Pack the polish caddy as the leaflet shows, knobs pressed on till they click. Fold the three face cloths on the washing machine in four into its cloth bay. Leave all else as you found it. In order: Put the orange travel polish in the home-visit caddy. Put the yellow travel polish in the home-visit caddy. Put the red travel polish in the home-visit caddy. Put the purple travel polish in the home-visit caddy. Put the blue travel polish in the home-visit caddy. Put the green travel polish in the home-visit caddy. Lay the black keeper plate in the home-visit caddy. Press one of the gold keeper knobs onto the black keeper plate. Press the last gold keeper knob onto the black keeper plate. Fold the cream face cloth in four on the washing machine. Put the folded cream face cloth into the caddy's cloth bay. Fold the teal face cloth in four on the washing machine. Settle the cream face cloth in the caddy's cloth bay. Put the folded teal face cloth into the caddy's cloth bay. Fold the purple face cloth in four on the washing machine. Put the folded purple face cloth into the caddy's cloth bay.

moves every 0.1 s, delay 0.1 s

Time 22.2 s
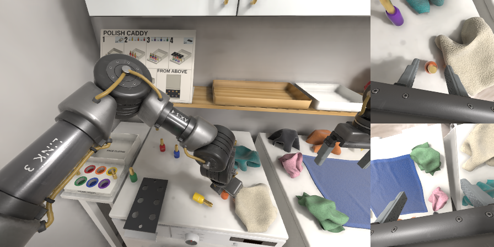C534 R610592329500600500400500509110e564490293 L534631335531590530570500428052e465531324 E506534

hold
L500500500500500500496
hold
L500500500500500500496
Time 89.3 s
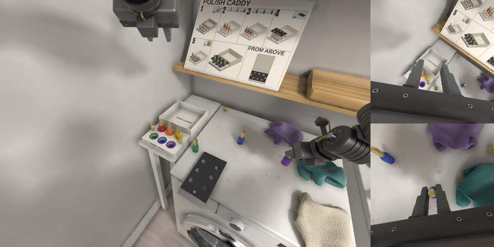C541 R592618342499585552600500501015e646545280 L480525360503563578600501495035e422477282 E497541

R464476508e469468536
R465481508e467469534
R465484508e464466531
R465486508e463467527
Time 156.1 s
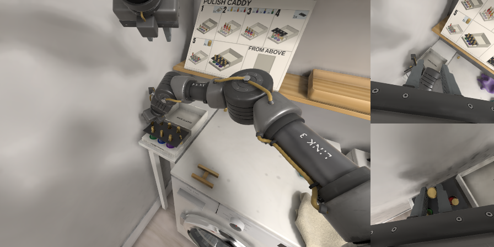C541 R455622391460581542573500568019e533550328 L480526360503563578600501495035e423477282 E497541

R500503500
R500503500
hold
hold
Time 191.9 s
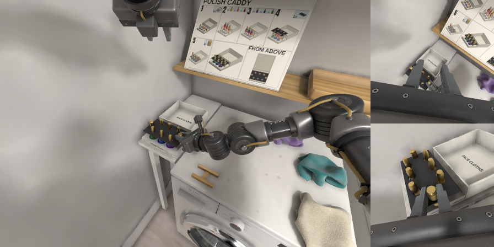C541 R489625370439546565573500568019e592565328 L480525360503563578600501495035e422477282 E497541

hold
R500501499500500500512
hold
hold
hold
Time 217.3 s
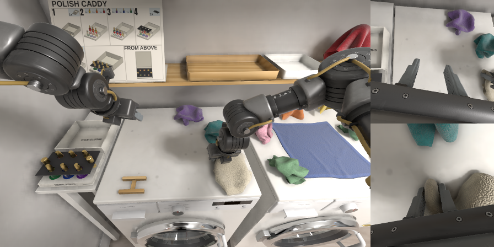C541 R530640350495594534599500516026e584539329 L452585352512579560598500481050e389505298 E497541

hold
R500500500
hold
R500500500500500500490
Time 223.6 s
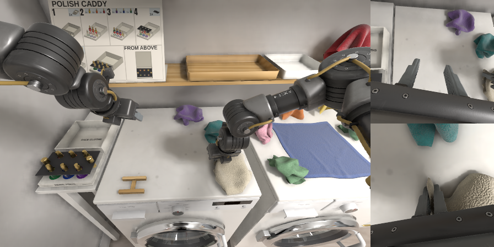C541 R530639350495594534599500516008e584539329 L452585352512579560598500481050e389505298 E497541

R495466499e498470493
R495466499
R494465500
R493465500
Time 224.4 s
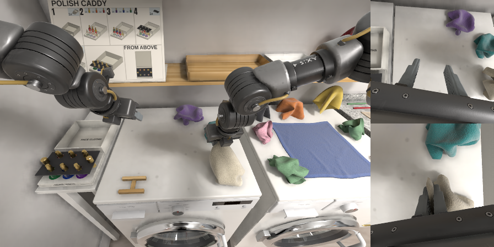C541 R525613350493592538598500518008e583519323 L452584352512579560598500481050e389505298 E497541

R482456503509496502500e494471486
R483456503509496502500e496472485
R483456503509495503500
R484456503509495503500
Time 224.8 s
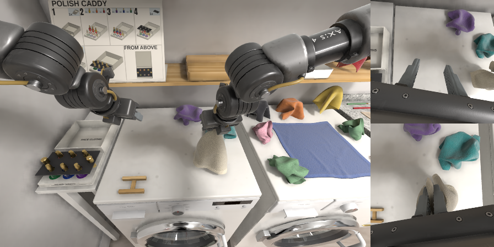C541 R518596351488587548597501523008e581507317 L452584352512579560598500481050e389505298 E497541

R483457502509496502500
R483456502509496502500
R483456502509496502500e496478483
R482456503509496503500e498479483
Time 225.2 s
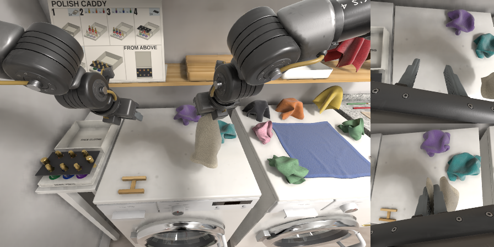C541 R511578352482580558596501529008e579498311 L452584352512579560598500481050e389505298 E497541

R483456502509496503500e497480483
R484458502509496502500
R490472501506497501500
hold
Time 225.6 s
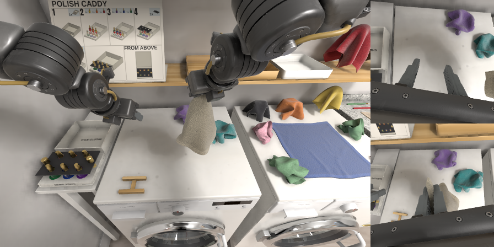C541 R505561353476571566594500534008e578491305 L452585352512579560598500481050e389505298 E497541

hold
hold
hold
hold
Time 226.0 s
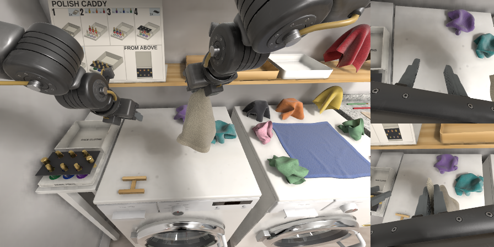C541 R504558353475570567594500535008e578490303 L452585352512579560598500481050e389505298 E497541

hold
hold
hold
hold
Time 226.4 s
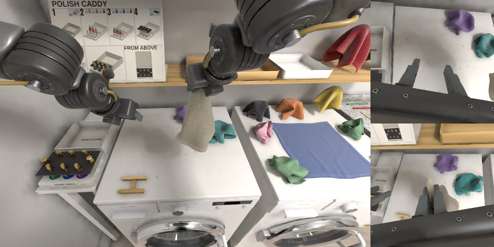C541 R504558353475570567594500535008e578490304 L452585352512579560598500481050e389505298 E497541

hold
hold
hold
hold
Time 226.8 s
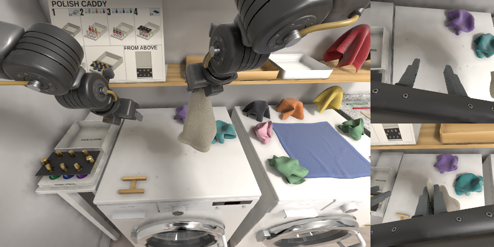C541 R504559353475570567594500535008e578490304 L452585352512579560598500481050e389505298 E497541

hold
hold
hold
hold
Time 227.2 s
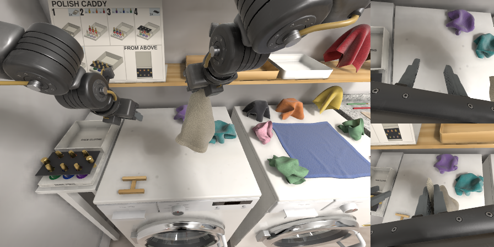C541 R504559353475570567594500535008e578490304 L452585352512579560598500481050e389505298 E497541

hold
hold
hold
hold
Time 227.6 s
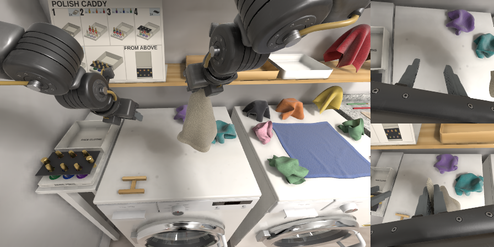C541 R504559353475570567594500535008e578490304 L452585352512579560598500481050e389505298 E497541

hold
hold
hold
hold
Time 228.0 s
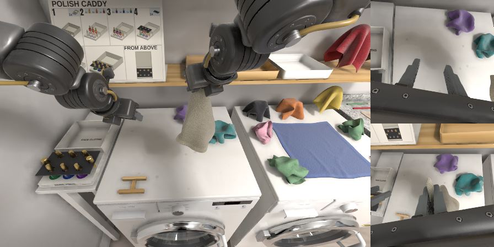C541 R504559353475570567594500535008e578490304 L452585352512579560598500481050e389505298 E497541

hold
hold
hold
hold
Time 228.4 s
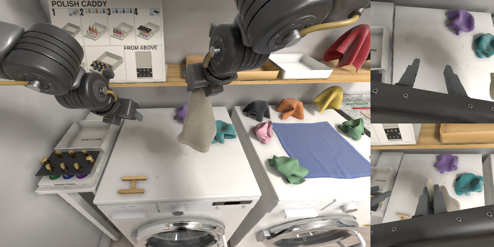C541 R504559353475570567594500535008e578490304 L452585352512579560598500481050e389505298 E497541

hold
hold
hold
hold
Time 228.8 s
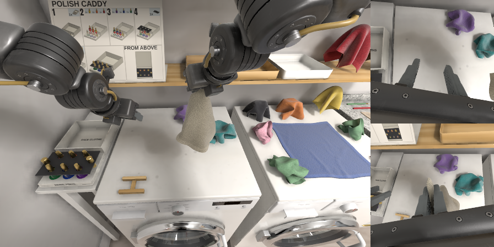C541 R504559353475570567594500535008e578490304 L452585352512579560598500481050e389505298 E497541

hold
hold
hold
hold
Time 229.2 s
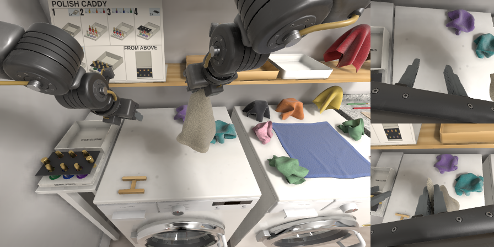C541 R504559353475570567594500535008e578490304 L452585352512579560598500481050e389505298 E497541

hold
hold
hold
hold
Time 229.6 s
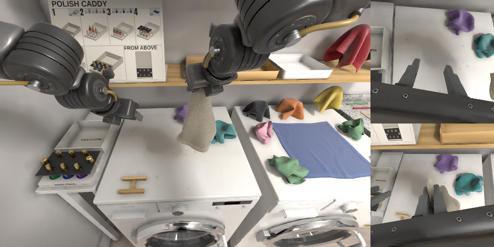C541 R504559353475570567594500535008e578490304 L452585352512579560598500481050e389505298 E497541

hold
hold
hold
hold
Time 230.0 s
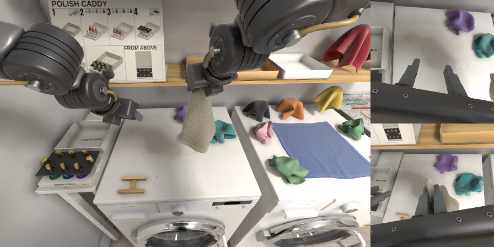C541 R504559353475570567594500535008e578490304 L452585352512579560598500481050e389505298 E497541

Le504494497
Le509484492
Le513477489
R501499499 Le516475488
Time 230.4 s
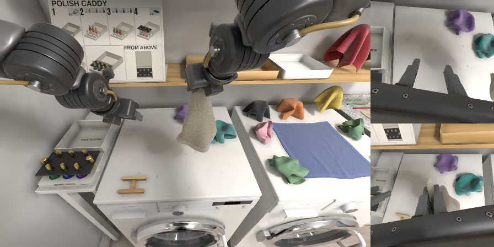C541 R504558353475570567594500535008e579490303 L452585352512579560598500481050e391503297 E497541

Le517476488
Le515481490
hold
hold
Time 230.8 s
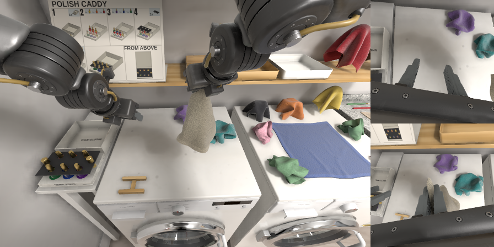C541 R504559353475570567594500535008e578490304 L452585352512579560598500481050e397494293 E497541

hold
hold
hold
hold
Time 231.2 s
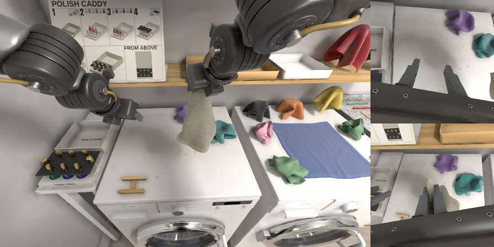C541 R504559353475570567594500535008e579490304 L452585352512579560598500481050e397493292 E497541

hold
hold
hold
hold
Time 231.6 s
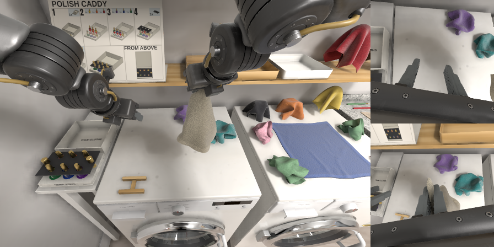C541 R504559353475570567594500535008e579490304 L452585352512579560598500481050e397493292 E497541

hold
hold
hold
hold
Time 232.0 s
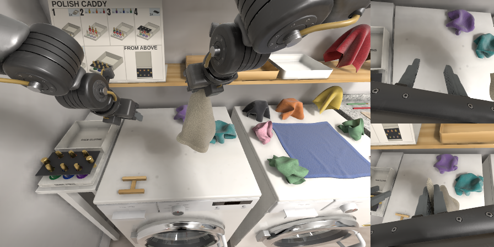C541 R504559353475570567594500535008e578490304 L452585352512579560598500481050e397493292 E497541

hold
hold
hold
hold
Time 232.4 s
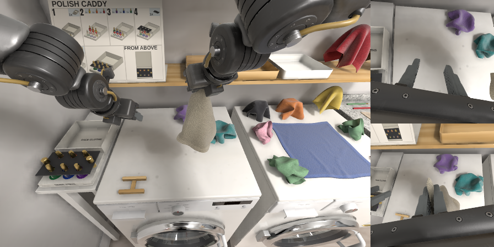C541 R504559353475570567594500535008e579490304 L452585352512579560598500481050e397493292 E497541

hold
hold
hold
hold
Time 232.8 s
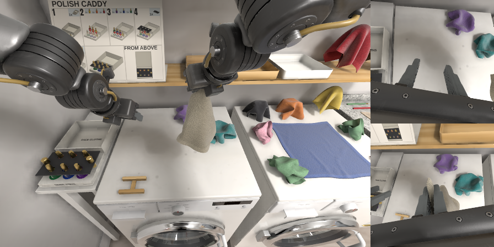C541 R504559353475570567594500535008e579490304 L452585352512579560598500481050e397493292 E497541

R502499500500494500500 L506499499501502499500
R504498501500488499500 L511498497502505499500e495506503
R507497501500485499500 L515497496503506498500e492509504
R507497501500484499500 L515497497504507498500e492510505
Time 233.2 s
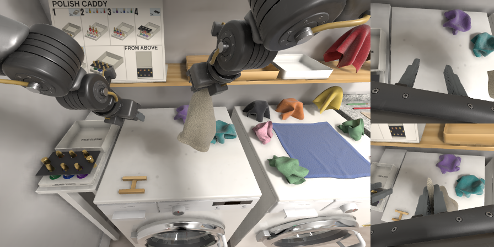C541 R505558354469570564590499544008e583491304 L455584352515578561597499477050e397494293 E497541

R506497500499484499500 L515497497504507498500e495507504
R505497500499484499500 L514497496504507498500
R505497500499485499500 L514498496504506498500
R506497500500485499500 L514498496504506498500
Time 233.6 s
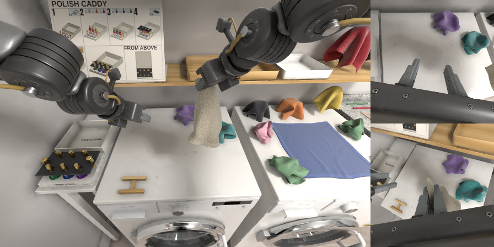C541 R507557354457571556578498562008e595497304 L460583350523574563595498468050e394497294 E497541

R507498500500485500500 L514497497503506498500
R507497500499484500500 L514497497503507497500
R506498500499485499500 L514497496504507497500
R506497500499485499500 L514498496504506498500
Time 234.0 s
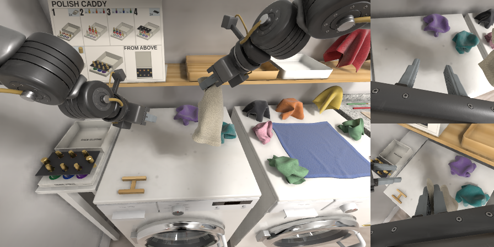C541 R510556354447572545564499577008e604503304 L466582349530570564592497460050e393499295 E497541

R506497500500485499500 L514497496504506498500
R507497500500485499500 L515497496504507498500
R508498500499484499500e509505497 L515497496504507498500
R507498499499484499500 L514498496503506498500
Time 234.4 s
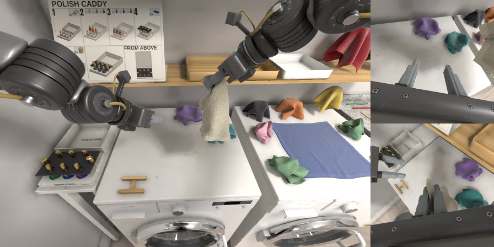C541 R512555354440573534547498588008e610508304 L472581348538566565588497452050e392501297 E497541

R506497499499485499500 L513497496503506498500
R507497499500485499500 L514497496504507498500e498506503
R507497500500485499500 L514497496504507497500e497507503
R508498500499485499500 L514498496504506497500e497508504
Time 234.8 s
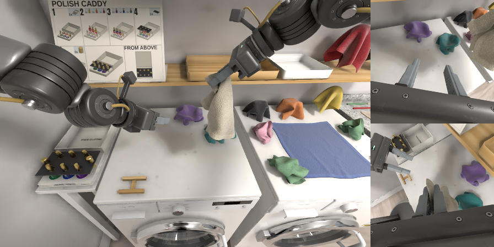C541 R515554354436574520527498596007e612509303 L477580346545562564583497444050e392503298 E497541

R507498499499485499500 L514497496503506498500
R507498499499485499500 L514498496503506498500
R507497499500485499500 L514497496504507498500
R508497499500485499500 L514497495504507498500
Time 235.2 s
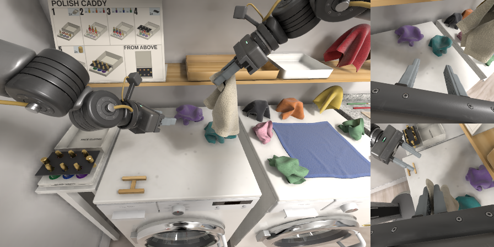C541 R518553354434575506507499600007e611509304 L483579345553557563578498437050e392506300 E497541

R508497499499485499500 L514497495504507498500
R508498499499485498500 L514497495504507497500
R508497500499485498500 L514498496503506498500
R508497500500486499500 L513498496503506498500
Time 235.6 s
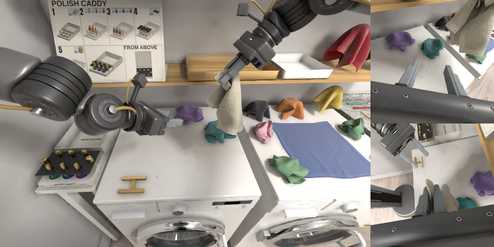C541 R522552354436576492487500599007e608507305 L488578343560552561572499430050e390511302 E497541

R505498500500490500500 L509498497
R503500499 L504499499501502499500
hold
hold
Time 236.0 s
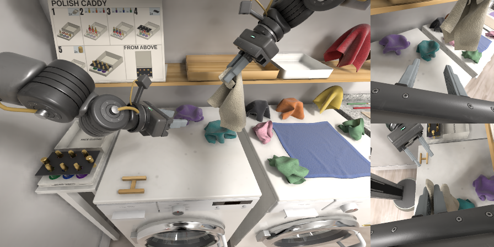C541 R523551354437576485476500597007e604505306 L492577342563550559568500427050e390513304 E497541

L499500499
hold
hold
hold
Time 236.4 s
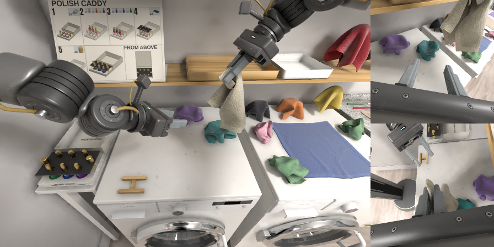C541 R523551354437576485476500597007e604505306 L491577342564550559568500427050e390514304 E497541

hold
hold
hold
hold
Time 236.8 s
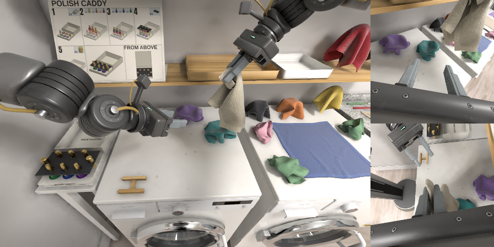C541 R523551354437576485476500597007e604505306 L491577342564550559568500427050e389514304 E497541

hold
hold
hold
hold
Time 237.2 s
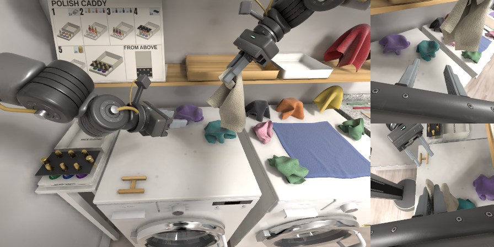C541 R523551354437576485476500597007e604505306 L491577342564550559568500427050e389514304 E497541

hold
hold
hold
hold
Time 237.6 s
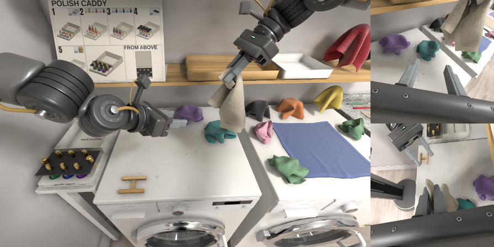C541 R523551354437576485476500597007e604505306 L491577342564550559568500427050e389514304 E497541

hold
hold
hold
hold
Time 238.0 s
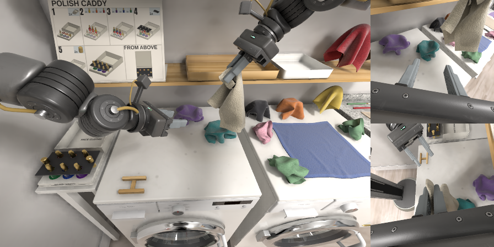C541 R523551354437576485476500597007e604505306 L491577342564550559568500427050e389514304 E497541

R502501497500496500500 L510504499502504498500
R505501495500492499500 L520508498503507496500
R506502494500489499500 L525512499504509494500e500538518
R506502494500489500500 L525511499505510494500e498539516
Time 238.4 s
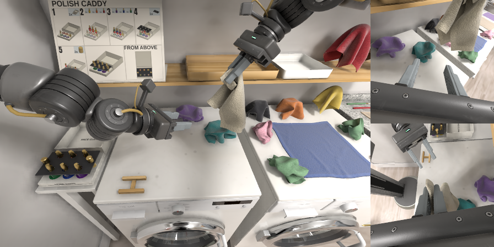C541 R525551352439577481470500595007e604504306 L496579342569546556564499423050e389519307 E497541

R506502493500489500500 L524511498505510494500
R506501492500489500500 L524509497504510494500
R506501492500489500500 L522509497503512493500
R506501493500489500500 L520509498503514493500
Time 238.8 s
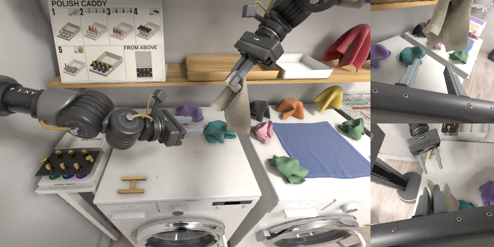C541 R527552350442576472456500590007e601502305 L506583341579537549552500415050e390534313 E497541

R506502494500489500500 L519509498503515492500
R506502493500490499500 L518507498502515492500
R507502493500490499500 L518508498502515492500
R507501493500489500500 L518507498502515493500
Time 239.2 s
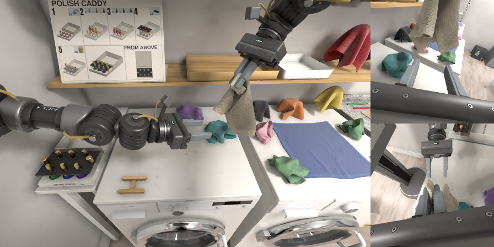C541 R530553347447577464444500583008e598499305 L514587341591527532534498406050e389549315 E497541

R507502493500489500500 L517508497502515493500
R506502494500490500500 L517508498502515493500e512521505
R504501496500494500500 L516508498502515492500e515518506
L516507498502514493500e517518506
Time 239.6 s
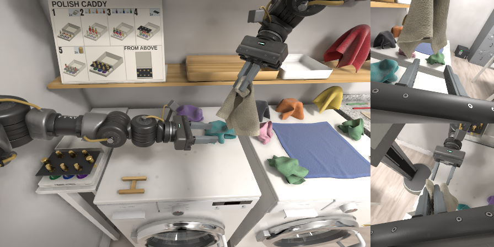C541 R532555345452577457433500574008e593497304 L521591340598518514514499401050e393560317 E497541

L510506498501509496500e512512504
L505501499501504498500
hold
hold
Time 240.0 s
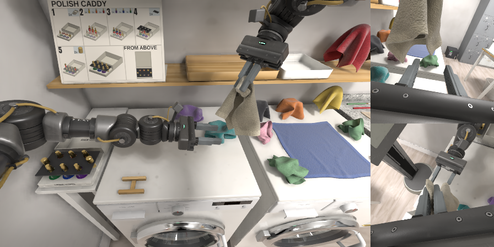C541 R532554345452577457433500574008e592496304 L524592339599512503503500400050e397564318 E497541

hold
hold
hold
L501500500
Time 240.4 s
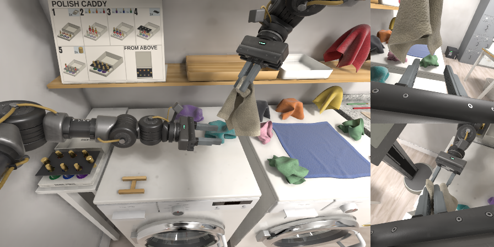C541 R532554345452577457433500574008e593496304 L524592339599512503503500400050e397564318 E497541

hold
hold
hold
hold
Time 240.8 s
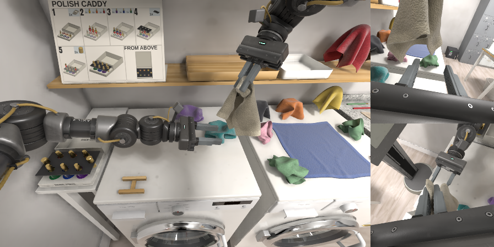C541 R532554345452577457433500574008e593496304 L524592340599512503503500400050e398564319 E497541

hold
hold
hold
hold
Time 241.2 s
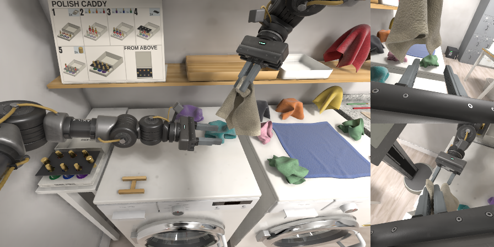C541 R532554345452577457433500574008e593496304 L524592339599512503503500400050e398564319 E497541

hold
hold
hold
hold
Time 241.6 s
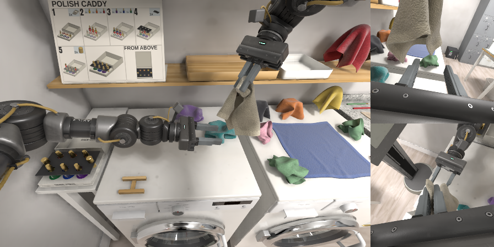C541 R532554345452577457433500574008e593496304 L524592339599512503503500400050e398564319 E497541

hold
hold
hold
hold
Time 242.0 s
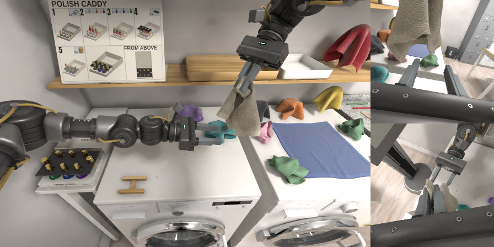C541 R532554345452577457433500574008e593496304 L524592339599512503503500400050e398564319 E497541

hold
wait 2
L510499500500501500500
L521499500500502500500
L527498500500503500500
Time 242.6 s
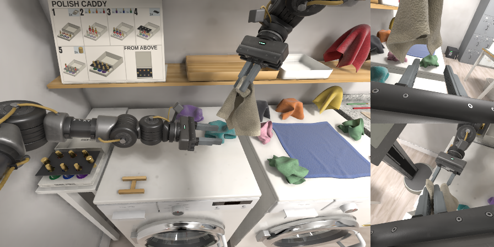C541 R532554345452577457433500574008e593496304 L525592340599512503503500400050e399564319 E497541

L527498501500503500500
L526498501500503500500
L526498501500503500500
L526498501500502500500
